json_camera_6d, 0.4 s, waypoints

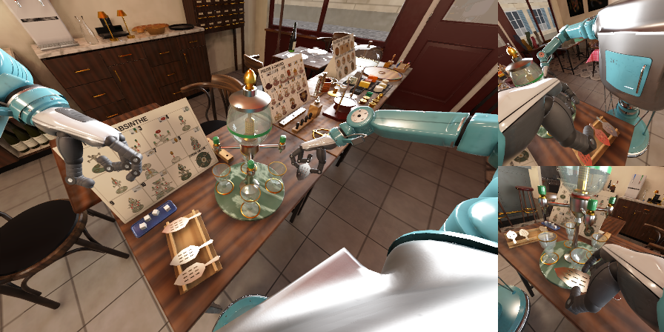R 187 18 571, -23 92 33, -86 -35 37, 22, tips 18 21 107, 17 71 108, 6 45 63. L -248 32 300, 10 94 34, -98 15 -15, 34, tips 15 -13 111, 16 -81 111, 6 -43 74. Base. Camera 572, 0 -67 -74
{"right": {"position": [0.187, 0.018, 0.571], "rotation": [-0.452, 0.203, -0.869, -0.863, -0.345, 0.368], "gripper": 0.022, "thumb": [0.018, 0.021, 0.107], "index": [0.017, 0.071, 0.108], "middle": [0.006, 0.045, 0.063]}, "left": {"position": [-0.248, 0.032, 0.300], "rotation": [0.187, 0.317, -0.930, -0.978, 0.152, -0.145], "gripper": 0.034, "thumb": [0.015, -0.013, 0.111], "index": [0.016, -0.081, 0.111], "middle": [0.006, -0.043, 0.074]}, "base": [0.000, 0.000, 0.000]}

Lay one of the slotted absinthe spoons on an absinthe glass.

{"right": {"position": [0.117, -0.008, 0.587], "rotation": [-0.572, 0.146, -0.807, -0.751, -0.489, 0.443], "gripper": 0.006, "thumb": [0.017, 0.024, 0.106], "index": [0.018, 0.066, 0.106], "middle": [0.006, 0.045, 0.064]}, "left": {"position": [-0.248, 0.033, 0.301], "rotation": [0.183, 0.318, -0.930, -0.978, 0.155, -0.139], "gripper": 0.034, "thumb": [0.015, -0.013, 0.111], "index": [0.016, -0.081, 0.112], "middle": [0.006, -0.043, 0.074]}, "base": [0.000, 0.000, -0.001]}
